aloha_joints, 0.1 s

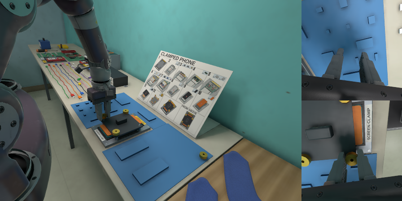R joints -44 30 30 86 0 33 -50, 357 99 54, 0 0 -100, -100 -7 0, 25. L joints 12 22 33 98 0 27 -37, 418 265 63, 0 0 -100, 43 90 0, 36. Torso joints 680. Base. Camera 137 -439 421, 58 67 -46, 78 -62 8
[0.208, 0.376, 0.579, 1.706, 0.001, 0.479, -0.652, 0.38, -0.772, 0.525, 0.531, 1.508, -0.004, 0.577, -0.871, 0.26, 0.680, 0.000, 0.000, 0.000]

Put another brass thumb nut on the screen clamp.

[0.208, 0.375, 0.580, 1.706, 0.002, 0.478, -0.654, 0.38, -0.775, 0.524, 0.534, 1.510, -0.002, 0.570, -0.871, 0.00, 0.680, 0.000, 0.000, 0.000]
